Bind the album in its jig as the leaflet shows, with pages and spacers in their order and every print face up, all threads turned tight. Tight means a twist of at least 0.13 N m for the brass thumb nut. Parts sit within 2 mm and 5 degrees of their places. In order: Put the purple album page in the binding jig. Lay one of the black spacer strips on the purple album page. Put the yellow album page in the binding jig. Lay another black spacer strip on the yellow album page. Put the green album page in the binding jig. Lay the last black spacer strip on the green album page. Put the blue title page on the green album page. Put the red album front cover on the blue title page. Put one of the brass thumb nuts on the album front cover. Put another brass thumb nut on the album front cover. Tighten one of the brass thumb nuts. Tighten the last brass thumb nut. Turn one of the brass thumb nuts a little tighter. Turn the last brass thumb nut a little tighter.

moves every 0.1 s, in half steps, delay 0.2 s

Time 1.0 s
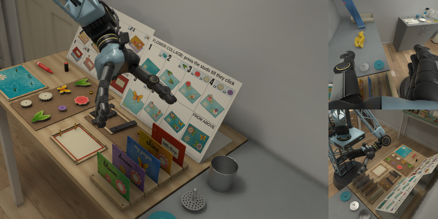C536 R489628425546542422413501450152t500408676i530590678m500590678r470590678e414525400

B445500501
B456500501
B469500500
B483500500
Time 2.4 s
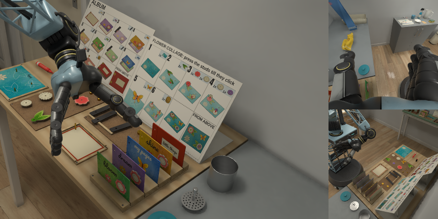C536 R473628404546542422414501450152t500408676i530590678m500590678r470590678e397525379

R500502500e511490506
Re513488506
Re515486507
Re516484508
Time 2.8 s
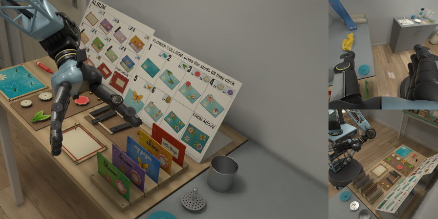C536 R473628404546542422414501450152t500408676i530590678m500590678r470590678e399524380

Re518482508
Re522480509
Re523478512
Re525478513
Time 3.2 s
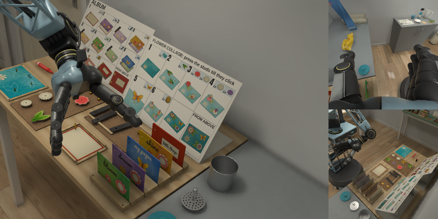C536 R473628404546542422413501450152t500408676i530590678m500590678r470590678e403520382

Re525478513
Re525478513
Re525478513
Re525478513
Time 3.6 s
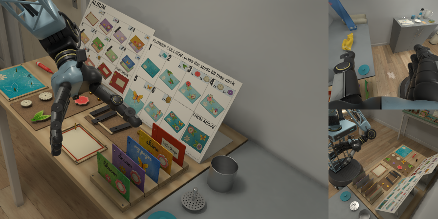C536 R473628404546542422413501450152t500408676i530590678m500590678r470590678e408516384

Re525478513
Re525480514
Re525480514
R500500500e525480514
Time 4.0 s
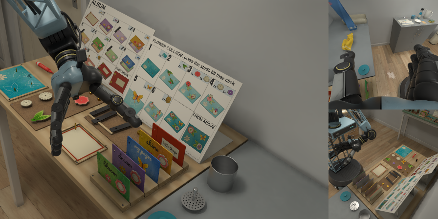C536 R473628404546542422413501450152t500408676i530590678m500590678r470590678e413511387

Re525480514
Re525482514
Re525482514
Re525482514
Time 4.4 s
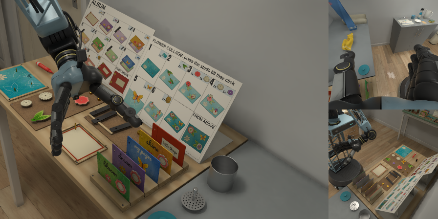C536 R473628404546542422413501450152t500408676i530590678m500590678r470590678e417508390

Re525482514
R500500500e525484514
Re523484514
Re522486511
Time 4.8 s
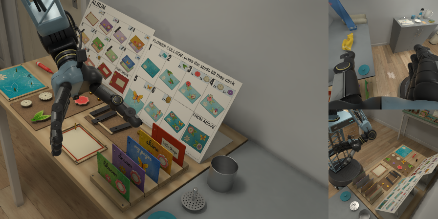C536 R473628404546542422413501450152t500408676i530590678m500590678r470590678e424504393

Re518488510
Re514490509
R500498500e511492506
Re507492504
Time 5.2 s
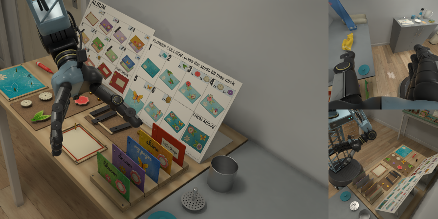C536 R473628404546542422413501450152t500408676i530590678m500590678r470590678e427502396

R500498500
Re504496501
hold
hold
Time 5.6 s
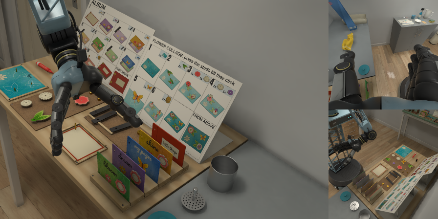C536 R473628404546542422413501450152t500408676i530590678m500590678r470590678e428501397

hold
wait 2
Ri500506497r500506497
Ri500517492r500517492
Ri500522488r500522488
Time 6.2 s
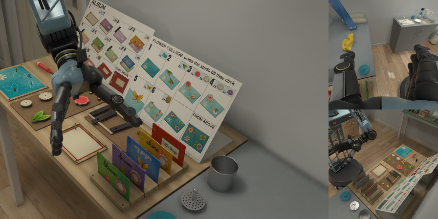C536 R473628404546542422413501450152t500408676i530590678m500590678r470590678e429501397

Ri500523487r500523487
Ri500518488r500518488
Ri500514489r500514489
hold
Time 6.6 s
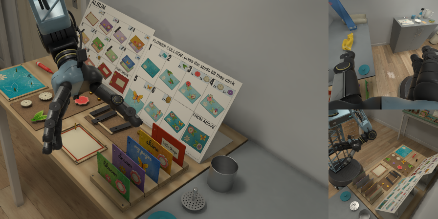C536 R473628404546542422413501450152t500407676i530614666m500590678r470614666e429501397

hold
Ri500505496r500505496
hold
R498502499503500499500i500504497r500504497
R498506499505502497500i500501499r500501499
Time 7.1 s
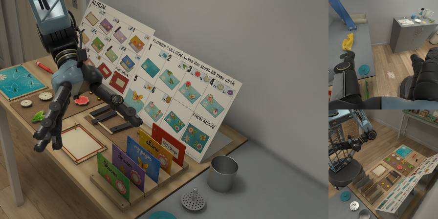C536 R473628404546542422413501450152t500407676i530622660m500590678r470622660e429501397

R497508497507504498500
R497512497507506498500
R495516496509506497500e497496501
R492520497512508496500i500502498r500502498e497496501
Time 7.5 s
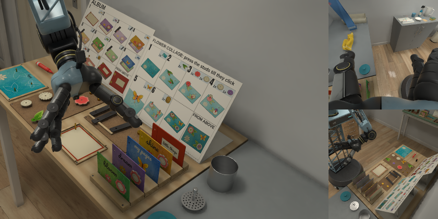C536 R472629404545544422413504452152t500407676i530624658m500590678r470624658e429501396

R491522497517508493500e497494497
R489524494519510494500e498494493
R490526492519514494500e498494493
R487530496521516492500e500496494
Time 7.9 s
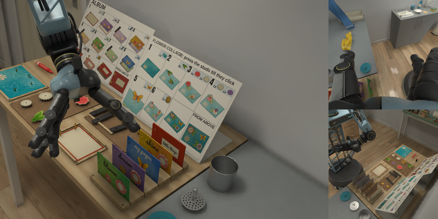C536 R471634403543550424410512457152t500407676i530623659m500590678r470623659e429500396

R484534497524518491500e500496494
R484534497524518491500e498494493
R482534496526520492500e497494491
R480536498528524490500e497492489
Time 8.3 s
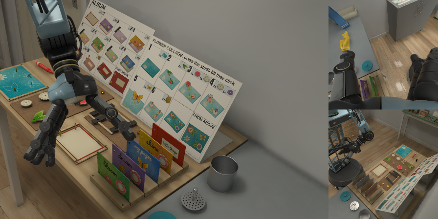C536 R468640402537558428407523471152t500407676i530623659m500590678r470623659e429500395

R479538499529526489500e497492489
R477540501531530489500e499494489
R475540504531532489500e497492489
R475538506533534490500e497490489
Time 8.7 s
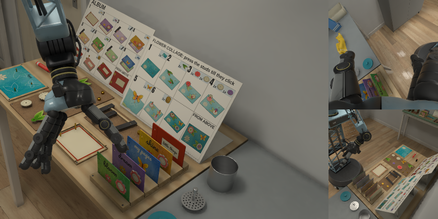C536 R464648402531569434406534492152t500407676i530623659m500590678r470623659e428499394

R475538506533536490500e498490487
R474536508533540488500e499490485
R473536512533542488500e499492483
R474534515535544489500e496490486
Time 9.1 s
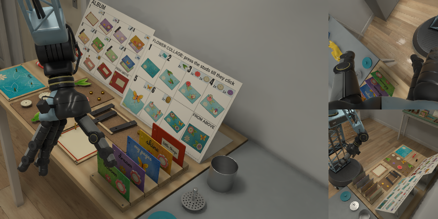C536 R458656404522580444412541524152t500407676i530623659m500590678r470623659e428497392

R475532517535546490500e496490486
R475530519535550490500e496490486
R475528523534552492500e497492484
R477524524534554492500e497492484
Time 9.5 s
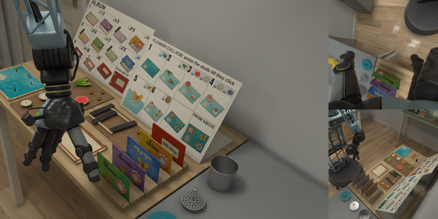C536 R454663407514589456426539555152t500407676i530623659m500590678r470623659e427496391

R481520525534556492500e497492484
R482518528534558492500e499492485
R486514529534558494500
R488512530533560496500
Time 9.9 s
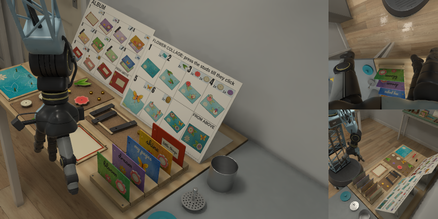C536 R449668413507597476461524589152t500407676i530623659m500590678r470623659e426494388

R492508531532560498500
R496504532532560498500e499494483
R499500534532562500500e500494481
R502498532533562502500e501496484
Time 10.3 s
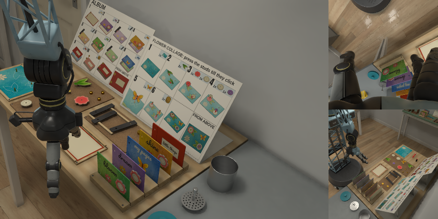C536 R446671420504600496502504600152t500407676i530623659m500590678r470623659e425493386

R505498531533562502500e502498486
R507500530532562504500
R507502530534562507500
R510502527534560507500
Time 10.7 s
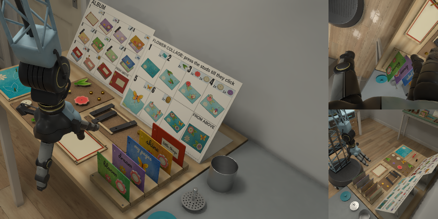C536 R447670427506599516545483588152t500407676i530623659m500590678r470623659e426492384

R513502523533560509500e510510501
R515500520533560509500
R517500518532558511500e511514506
R521498513531556508500e511514504
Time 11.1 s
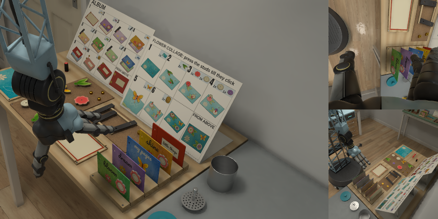C536 R450670433511593534578470555152t500407676i530623659m500590678r470623659e427494384

R524496510531552508500e511514504
R526492504529552508500e511514504
R527490502529548508500e511514506
R530490497529546508500e511512506
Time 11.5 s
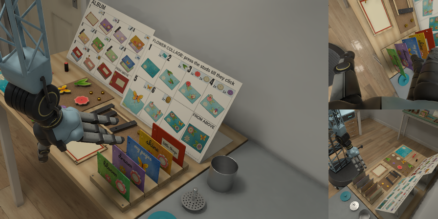C536 R455669435522585547594469513152t500407676i530623659m500590678r470623659e429496385

R529490495527544507500e511514506
R528488492527542507500e509512505
R528486490526538504500e508512507
R527486490524534504500e508512507
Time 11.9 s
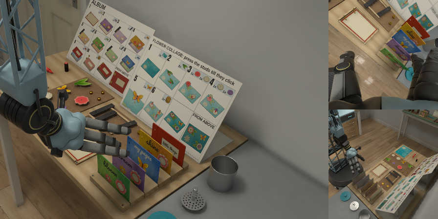C536 R461667435534577554594475477152t500407676i530623659m500590678r470623659e431499386

R527484488522532503500e507510504
R523486487522530503500e507510504
R522486484520528502500e507512504
R520488485518524502500e507510504
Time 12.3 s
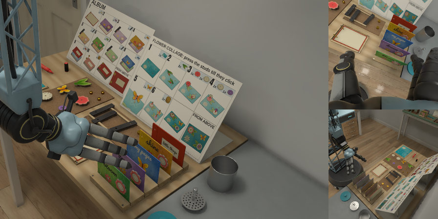C536 R467664433545569557586485451152t500407676i530623659m500590678r470623659e433500387

R519488487516522501500e507510504
R516488489516520501500e505510504
R515488488515516501500e503506503
R512490489511512499500e503506503
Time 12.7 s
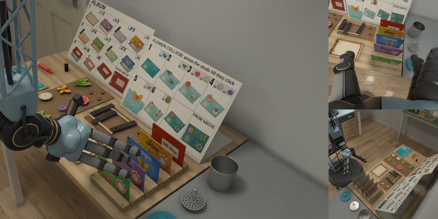C536 R471661430553563557577493436152t500407676i530623659m500590678r470623659e434502387

R509492490509510499500e503506503
R508494494506508500500e502502501
R506496496504506499500e502504501
R503498499503504499500
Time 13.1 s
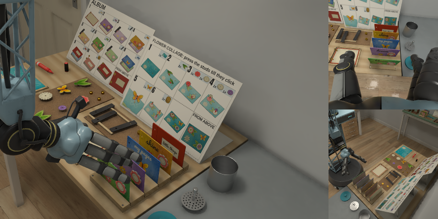C536 R473659428557559557571498430152t500407676i530623659m500590678r470623659e434503387

hold
hold
hold
hold
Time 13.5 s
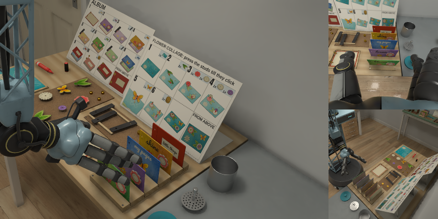C536 R474659427559557557569500428152t500407676i530623659m500590678r470623659e434503388

R502504501
R512526508
R523554518
R534580530502498501500
R539588534
